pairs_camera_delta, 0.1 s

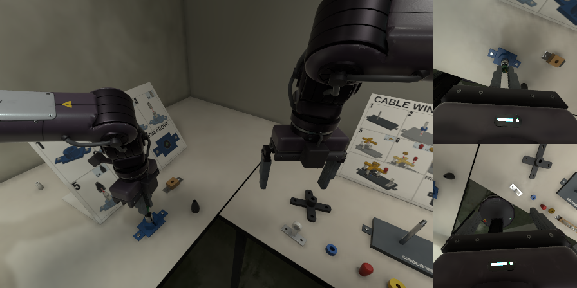R 155 76 390, 0 81 58, 100 0 0, 110. L -184 161 502, -1 81 58, 29 -56 78, 13. Base. Camera 1308, 0 -81 -58

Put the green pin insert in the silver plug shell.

R: position x=+0 y=+0 z=+0 rotation rx=+0.0 ry=+0.0 rz=+0.0 | L: position x=-1 y=+9 z=+7 rotation rx=-0.1 ry=+2.8 rz=+2.0 grip=-13 | base forward=+0 left=+0 turn_left=+0.0
